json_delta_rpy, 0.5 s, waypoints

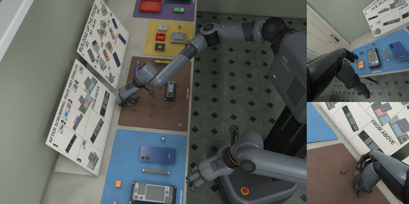R 720 -300 822, 1 0 -100, 100 -4 1, 6, tips 17 30 107, 25 60 109, 6 44 74, -13 40 66. L 561 239 1066, 0 0 -100, -100 0 0, 96, tips 17 13 122, 29 -106 123, 6 -107 125, -18 -107 121. Camera 841 580 2074, -16 -56 -82, -96 28 -1

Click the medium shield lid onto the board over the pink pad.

{"right": {"position": {"x": -0.1, "y": -0.2, "z": 4.0}, "grip": 0.00, "thumb": {"thumb_x": 1.1, "thumb_y": 4.0, "thumb_z": -1.1}, "index": {"index_x": 0.0, "index_y": -4.0, "index_z": -2.3}, "middle": {"middle_x": 0.0, "middle_y": 0.1, "middle_z": -5.3}, "ring": {"ring_x": -0.1, "ring_y": 0.1, "ring_z": -5.3}}, "left": {"position": {"x": -0.1, "y": 0.1, "z": 0.1}}}
